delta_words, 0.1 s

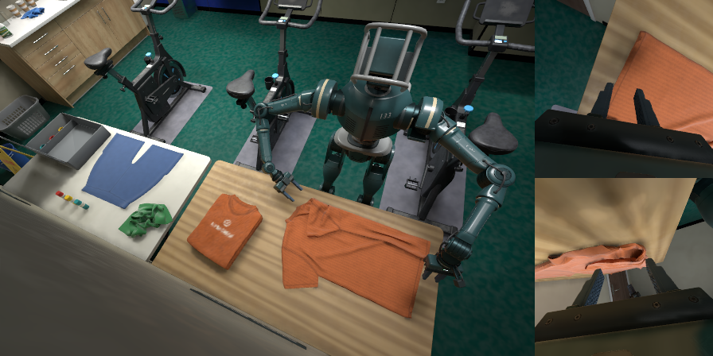R 0 1212 632, 66 56 -50, 60 0 80, 70. L 510 1130 180, -12 95 -28, -97 -5 25, 35. Base. Camera 2079, -11 85 52, 99 13 0

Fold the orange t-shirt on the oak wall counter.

R right 22 up 7 near 3 tipaway 2 ccw 4 tipleft 3 close 10 L right 0 B500500500
